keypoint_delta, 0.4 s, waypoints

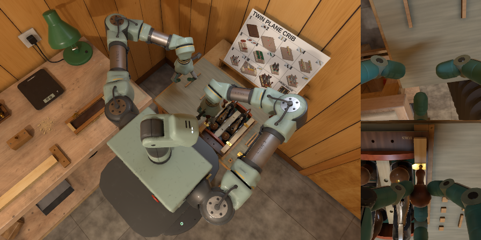R 133 1005 443, 0 100 0, -27 0 96, 21, tips 0 -19 146, 15 9 146, -17 10 146. L 16 1003 654, 0 100 0, 91 0 -41, 40, tips 0 28 133, 24 -14 132, -24 -14 133. Base. Camera 1153, 0 92 39, 100 0 0

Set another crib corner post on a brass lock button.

R500507500496500515504500486t500507497i491495495m509495496 L500500500496500502504500498t500500500i500500500m501501500
